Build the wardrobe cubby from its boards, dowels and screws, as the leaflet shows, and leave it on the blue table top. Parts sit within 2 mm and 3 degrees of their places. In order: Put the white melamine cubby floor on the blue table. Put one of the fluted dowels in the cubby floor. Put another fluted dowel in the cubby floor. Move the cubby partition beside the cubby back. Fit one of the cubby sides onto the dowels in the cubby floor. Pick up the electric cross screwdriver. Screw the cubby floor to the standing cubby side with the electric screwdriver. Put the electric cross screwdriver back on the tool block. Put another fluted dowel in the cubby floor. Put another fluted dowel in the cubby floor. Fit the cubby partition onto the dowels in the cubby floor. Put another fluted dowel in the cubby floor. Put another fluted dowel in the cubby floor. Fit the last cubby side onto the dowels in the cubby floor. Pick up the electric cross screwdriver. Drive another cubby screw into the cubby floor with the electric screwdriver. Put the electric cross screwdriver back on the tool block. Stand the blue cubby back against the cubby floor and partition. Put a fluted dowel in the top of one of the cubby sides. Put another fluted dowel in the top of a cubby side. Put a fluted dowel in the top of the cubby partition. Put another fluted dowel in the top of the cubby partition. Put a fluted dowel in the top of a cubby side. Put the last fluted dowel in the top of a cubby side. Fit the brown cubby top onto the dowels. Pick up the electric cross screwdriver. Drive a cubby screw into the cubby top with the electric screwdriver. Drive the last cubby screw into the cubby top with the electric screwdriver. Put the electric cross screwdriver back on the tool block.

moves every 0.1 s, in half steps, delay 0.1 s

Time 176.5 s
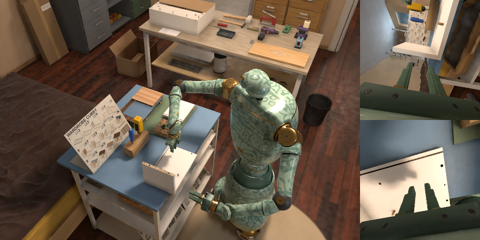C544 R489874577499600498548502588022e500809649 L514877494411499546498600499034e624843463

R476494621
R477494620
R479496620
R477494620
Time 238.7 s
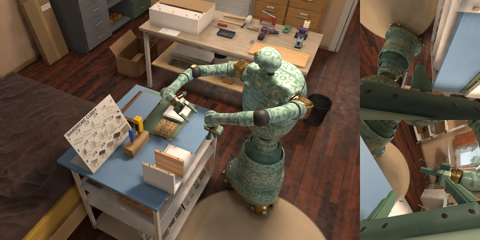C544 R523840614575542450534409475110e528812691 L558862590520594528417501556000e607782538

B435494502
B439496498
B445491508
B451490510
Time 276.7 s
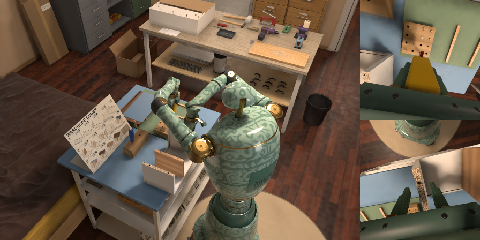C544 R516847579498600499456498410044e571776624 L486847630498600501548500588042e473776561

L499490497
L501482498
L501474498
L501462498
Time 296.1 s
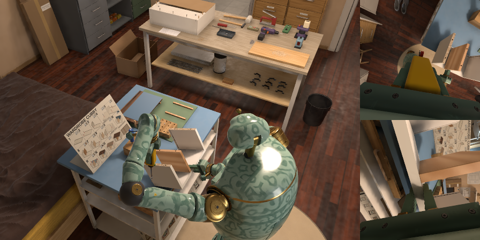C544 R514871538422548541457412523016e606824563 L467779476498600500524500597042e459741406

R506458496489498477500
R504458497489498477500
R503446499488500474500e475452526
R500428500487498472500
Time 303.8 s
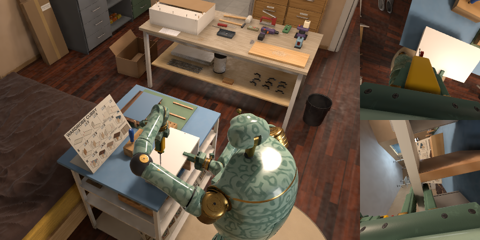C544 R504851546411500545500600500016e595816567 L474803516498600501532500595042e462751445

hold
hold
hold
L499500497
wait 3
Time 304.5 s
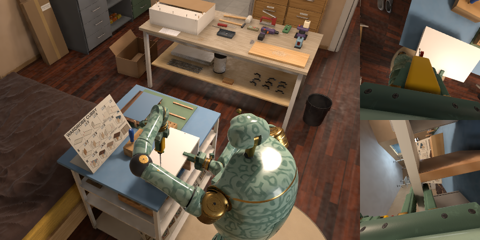C544 R504851546411500545500600500016e595816567 L474803516498600501532500595042e462751445

L498506499
L496514500
L496516500
L498512499
L501512498
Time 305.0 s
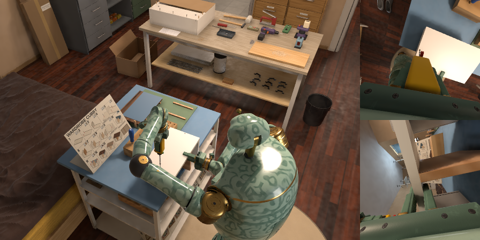C544 R504851546411500545500600500016e595816567 L473805516498600501532500595042e461753445

L500512500
L500508500
hold
hold
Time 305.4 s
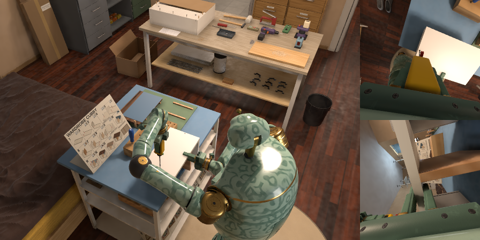C544 R504851546411500545500600500016e595816567 L473808516498600501532500595042e461754445

hold
L501504498
L501510498
L500514500
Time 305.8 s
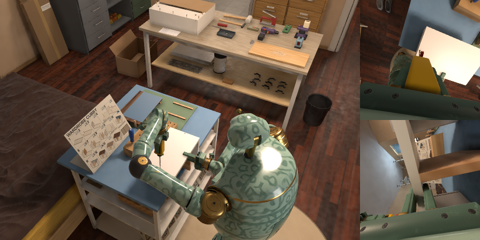C544 R504851546411500545500600500016e595816567 L473809516498600501532500595042e461755445

L500514500
L500514500
L501514498
hold
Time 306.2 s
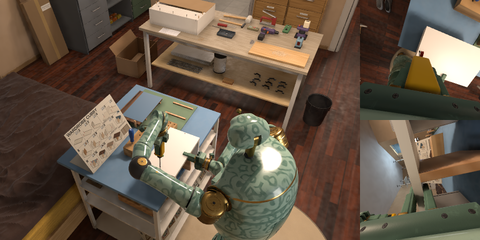C544 R504851546411500545500600500016e595816567 L473811516498600501532500595042e461756445

L500508500
L500508500
hold
hold
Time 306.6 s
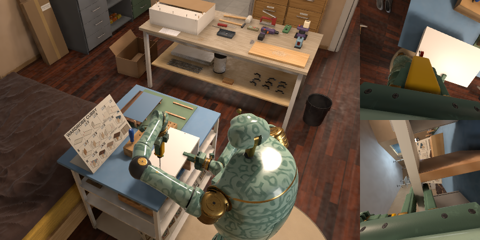C544 R504851546411500545500600500016e595816567 L473811516498600501531500595042e461756445

L500512500
L500518500
L500524500
L500528500
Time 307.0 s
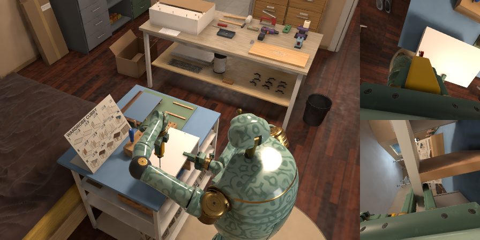C544 R504851546411500545500600500016e595816567 L473811516497600501531500595042e461756445

L500530500
L498532499
L498532499
L498534499
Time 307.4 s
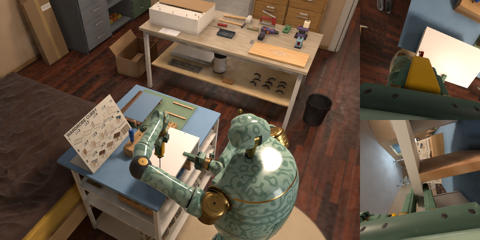C544 R504851546411500545500600500016e595816567 L473812516497600501531500595042e461756446

hold
hold
hold
hold
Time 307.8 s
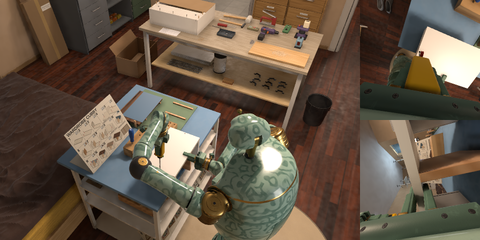C544 R504851546411500545500600500016e595816567 L473812516497600501531500595042e461756446

L500532500
L500532500
hold
L497534501
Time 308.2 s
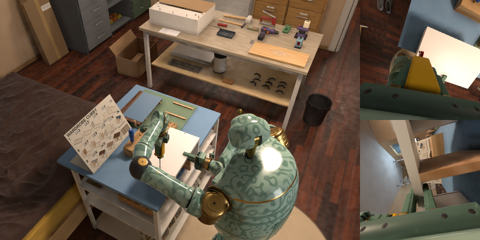C544 R504851546411500545500600500016e595816567 L473812516497600501531500595042e461757446

hold
hold
L500532500
L500532500
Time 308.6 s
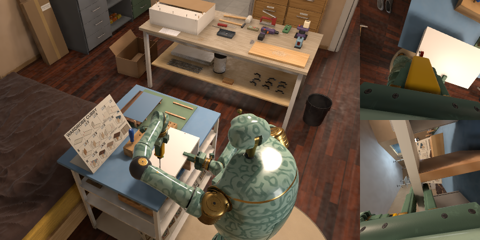C544 R504851546411500545500600500016e595816567 L473813516497600500531501595042e461757446

L500534500
hold
hold
L497534501
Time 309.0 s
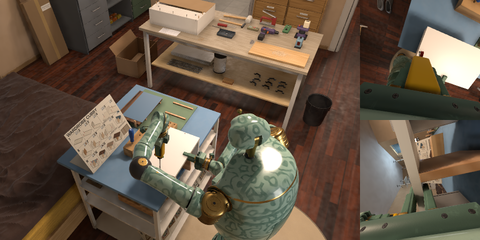C544 R504851546411500545500600500016e595816567 L473813516497600500531501595042e461757446

hold
hold
L500534500
hold
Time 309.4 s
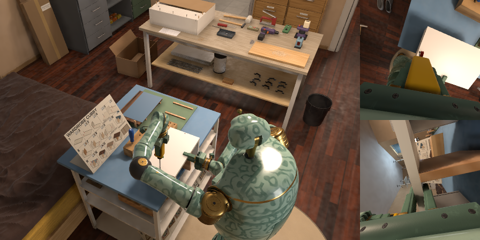C544 R504851546411500545500600500016e595816567 L473814516497600500531501595042e460757446

hold
L497534501
hold
L500534500
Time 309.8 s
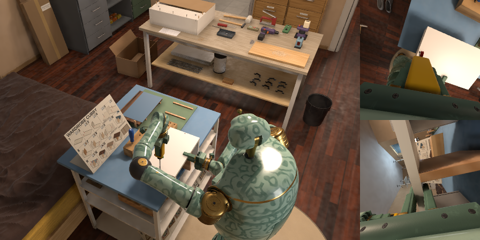C544 R504851546411500545500600500016e595816567 L473814516497600500530501595042e460757446

L500534500
hold
L497534501
hold
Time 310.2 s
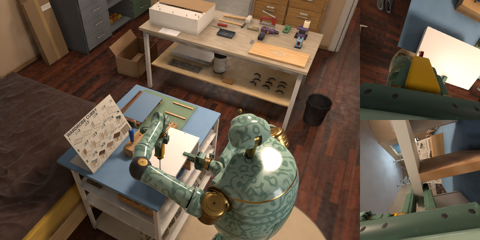C544 R504851546411500545500600500016e595816567 L473814516497600500530501595042e460758446

L500534500
L500534500
hold
L497534501
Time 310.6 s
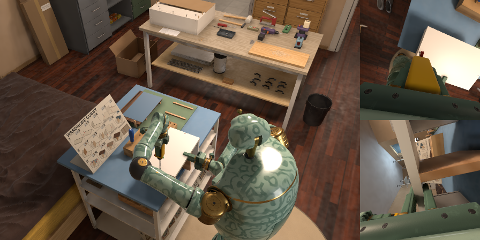C544 R504851546411500545500600500016e595816567 L473815516497600500530501595042e460758446

L497536501
hold
hold
hold
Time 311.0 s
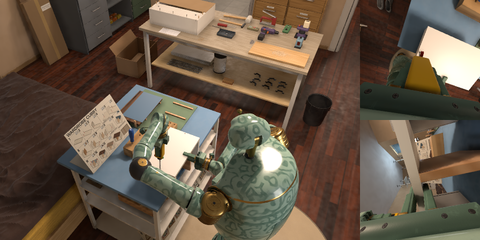C544 R504851546411500545500600500016e595816567 L473815516497600500530501595042e460758446

hold
L500534500
L500534500
hold
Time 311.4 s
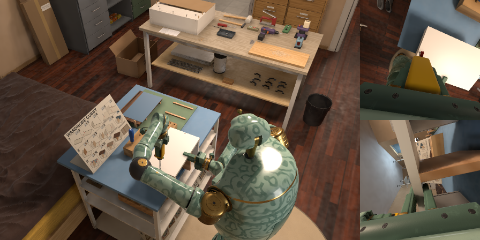C544 R504851546411500545500600500016e595816567 L473815516497600500530501595042e460758446

L497534501
L497536501
hold
hold
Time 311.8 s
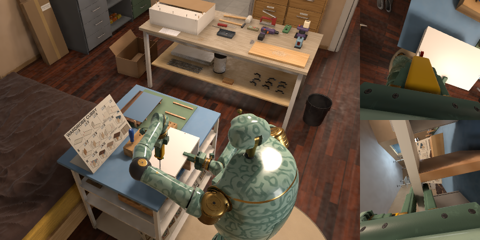C544 R504851546411500545500600500016e595816567 L473816516497600500530501595042e460758446

hold
hold
hold
hold
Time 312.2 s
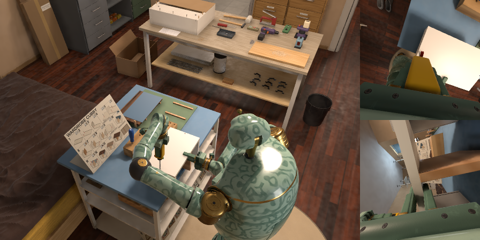C544 R504851546411500545500600500016e595816567 L473816516497600500530501595042e460759446

L500534500
hold
hold
L497534501
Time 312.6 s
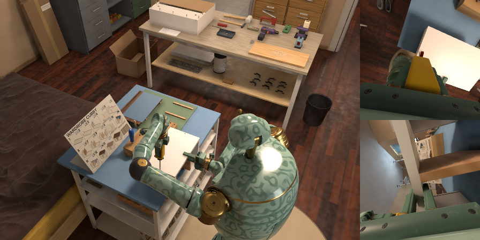C544 R504851546411500545500600500016e595816567 L473816516497600500530501595042e460759446

hold
L500534500
L500534500
hold
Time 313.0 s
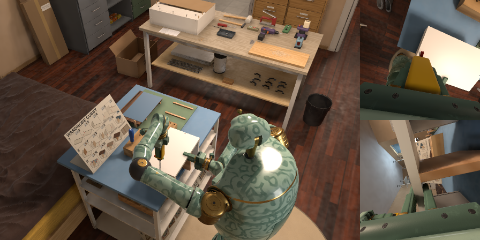C544 R504851546411500545500600500016e595816567 L473816516497600500530501596042e460759446

L497534501
hold
L499534502
hold
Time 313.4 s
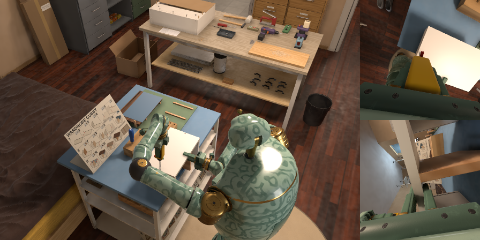C544 R504851545411500546500600500016e595816567 L473817516497600500529501596042e460759446

hold
L498524499
L497510496
L498488495
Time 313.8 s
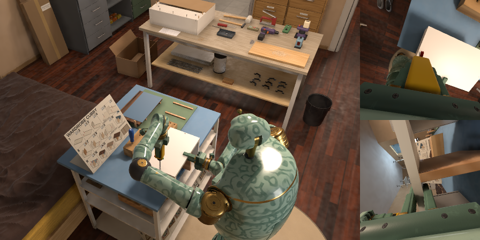C544 R504851545411500546500600500016e595816567 L473817516497600500530500596042e460759446

R502508501500500500510 L500466496
R502512501500500500507 L492462474
L480478444
L468502417
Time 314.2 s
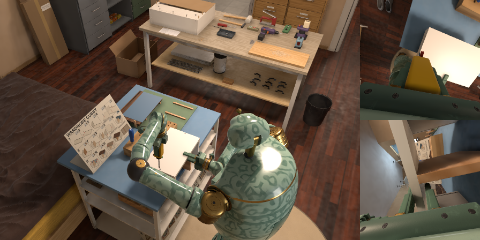C544 R504852546411500546500600500023e595817566 L472810512498600501532500595042e459756442

R501506498500500500500 L462524403
L459534399
R501506498 L459536399
R498506499 L462536398
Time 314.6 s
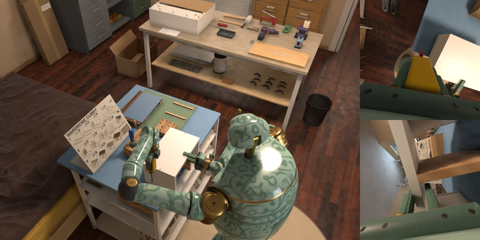C544 R504852546411499545499600500023e595817566 L463815491498600501532499595042e453758422

R492506503 L462536398497500501500
L460536397
R495506502500500500477 L459536399
L470528426
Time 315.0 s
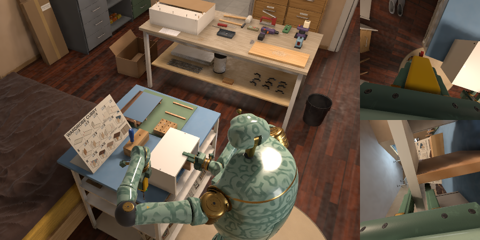C544 R503852546411499545499600500023e594817566 L454823469498600501532500595042e453763399

R499514502 L488514468
hold
hold
R499512502
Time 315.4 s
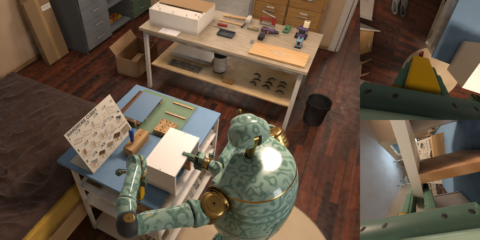C544 R503851546411499545499600500016e594816566 L452825462498600501532500595042e454766390

hold
hold
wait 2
L499502502
L498502504
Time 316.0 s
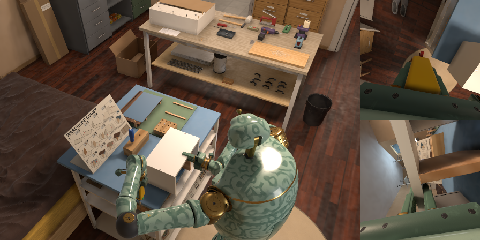C544 R503851546411500545499600500016e594816566 L452825462498600501532500595042e454766390

hold
L499502502
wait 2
R498502504498500495500
R498486504493500486500
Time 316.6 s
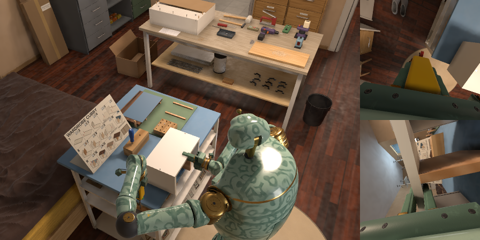C544 R503851546411500545500600500016e594816566 L451826462498600501532500595042e454766390

R498468504490500478500e502452528
R503460499490502475500e501448527
R500460500489500477500e500446524
R492458503488498474500
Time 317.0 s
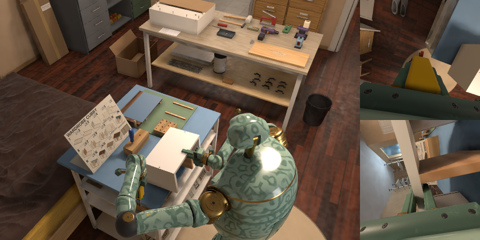C544 R503846547412515546514599493016e595809571 L451826462498600500532500595042e454766390

R483460508488498474500
R481464509490498475500
R480470510490500478500
R480472510490500478500
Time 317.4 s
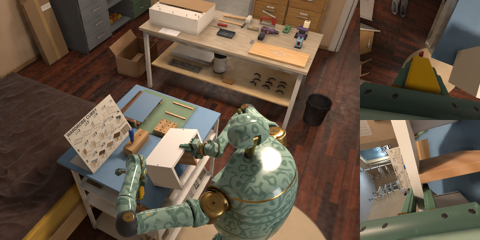C544 R500838548419541541537591481016e593796575 L451826462498600500532500595042e454766390

R477476511490500478500e476442504
R476478513492500479500e473442501
R493480506491500476500e482444500
R524482491487500472500e492446498
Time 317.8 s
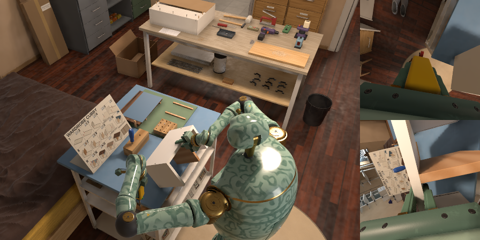C544 R495834550431563535556577471016e587784576 L451826462498600500532500595042e454766390

R555482473484500468500e505446503
R575480462483500466500e514446504
R580484460483494466500e517452501
R573486461485486466500e521460503
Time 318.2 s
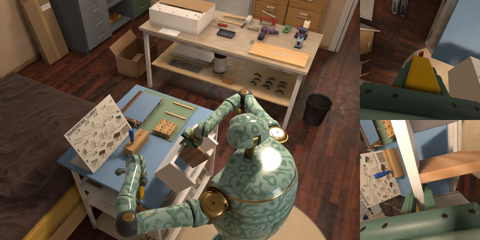C544 R505832545454586524577551461016e586772576 L451826462498600500532500595042e454766390

R552490469490476473500e516476503
R526492481497464483500e509488500
R507494490501456489500e504496500
R505496494501456487500e500496500
